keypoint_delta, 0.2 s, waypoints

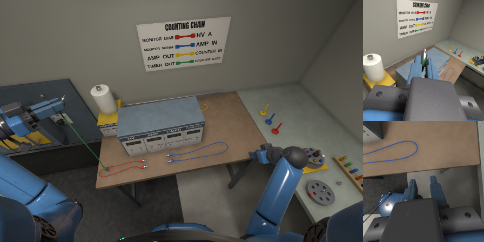R 339 687 342, -14 86 49, 97 1 26, 28. L -401 367 358, 64 17 75, 76 0 -65, 13. Base. Head 0 52. Camera 876, -1 79 62, 100 1 0

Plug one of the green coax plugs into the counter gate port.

L500489501491501506511500490 B500500500 E500500
